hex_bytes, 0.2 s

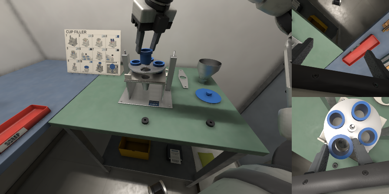R 0 89 378, -23 91 36, 84 0 54, 50. L -262 -16 77, 0 100 0, -93 0 -37, 110. Base. Head -22 40. Camera 341, 0 64 77, 100 0 0

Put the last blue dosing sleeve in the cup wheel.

7BE8028CE7F17FF82AA28800800800800800800000800800800800800
